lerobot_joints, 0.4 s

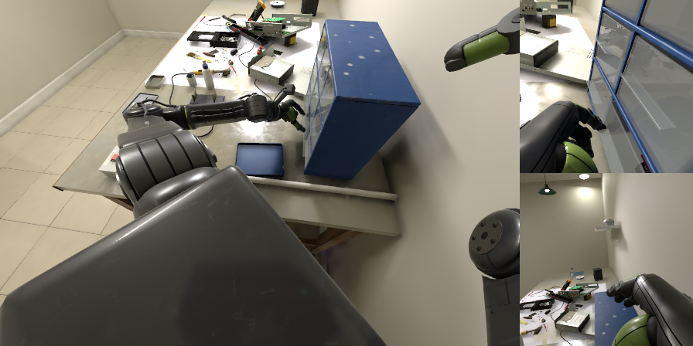R joints 80 -16 -16 128 46 -115 76, 293 92 1243, 0 81 -59, 87 29 41, 96, tips 15 -12 123, 21 106 124, 4 106 125, -13 107 122, -28 104 102. L joints -10 67 -2 117 30 -40 104, 493 365 818, 52 -53 -66, -71 -71 1, 45, tips 16 -9 124, 16 -93 126, 6 -44 67, -10 -40 60, -21 -40 54. Torso joints 318. Camera 62 57 1271, 31 42 -85, 80 -60 0
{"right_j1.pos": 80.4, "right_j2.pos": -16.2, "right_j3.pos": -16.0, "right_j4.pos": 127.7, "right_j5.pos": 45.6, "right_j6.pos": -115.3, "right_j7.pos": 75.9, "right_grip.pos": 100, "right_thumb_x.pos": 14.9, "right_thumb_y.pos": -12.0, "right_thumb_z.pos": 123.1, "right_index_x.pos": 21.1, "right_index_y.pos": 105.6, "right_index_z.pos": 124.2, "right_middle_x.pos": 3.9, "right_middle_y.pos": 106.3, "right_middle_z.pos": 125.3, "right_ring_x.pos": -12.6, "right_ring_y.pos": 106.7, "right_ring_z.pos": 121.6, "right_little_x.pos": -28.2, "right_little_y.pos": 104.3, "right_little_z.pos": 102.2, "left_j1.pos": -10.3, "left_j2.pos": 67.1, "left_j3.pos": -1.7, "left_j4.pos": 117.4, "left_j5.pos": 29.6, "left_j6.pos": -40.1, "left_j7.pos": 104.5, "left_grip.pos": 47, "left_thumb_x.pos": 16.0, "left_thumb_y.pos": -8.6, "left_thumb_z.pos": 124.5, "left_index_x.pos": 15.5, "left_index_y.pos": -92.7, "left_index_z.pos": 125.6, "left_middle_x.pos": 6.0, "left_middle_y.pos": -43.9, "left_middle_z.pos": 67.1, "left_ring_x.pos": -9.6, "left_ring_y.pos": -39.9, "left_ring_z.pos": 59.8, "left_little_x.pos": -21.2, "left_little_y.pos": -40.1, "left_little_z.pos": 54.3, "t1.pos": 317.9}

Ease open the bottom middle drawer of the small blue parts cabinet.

{"right_j1.pos": 80.4, "right_j2.pos": -16.2, "right_j3.pos": -16.1, "right_j4.pos": 127.6, "right_j5.pos": 45.6, "right_j6.pos": -115.3, "right_j7.pos": 75.9, "right_grip.pos": 100, "right_thumb_x.pos": 14.9, "right_thumb_y.pos": -12.0, "right_thumb_z.pos": 123.1, "right_index_x.pos": 21.1, "right_index_y.pos": 105.6, "right_index_z.pos": 124.3, "right_middle_x.pos": 3.9, "right_middle_y.pos": 106.3, "right_middle_z.pos": 125.3, "right_ring_x.pos": -12.6, "right_ring_y.pos": 106.7, "right_ring_z.pos": 121.6, "right_little_x.pos": -28.2, "right_little_y.pos": 104.3, "right_little_z.pos": 102.2, "left_j1.pos": -28.5, "left_j2.pos": 69.4, "left_j3.pos": 13.5, "left_j4.pos": 118.4, "left_j5.pos": 31.9, "left_j6.pos": -34.1, "left_j7.pos": 103.9, "left_grip.pos": 31, "left_thumb_x.pos": 15.8, "left_thumb_y.pos": -27.9, "left_thumb_z.pos": 122.5, "left_index_x.pos": 16.1, "left_index_y.pos": -74.0, "left_index_z.pos": 125.8, "left_middle_x.pos": 6.0, "left_middle_y.pos": -45.0, "left_middle_z.pos": 62.6, "left_ring_x.pos": -9.6, "left_ring_y.pos": -40.9, "left_ring_z.pos": 56.8, "left_little_x.pos": -21.4, "left_little_y.pos": -41.4, "left_little_z.pos": 51.3, "t1.pos": 317.8}
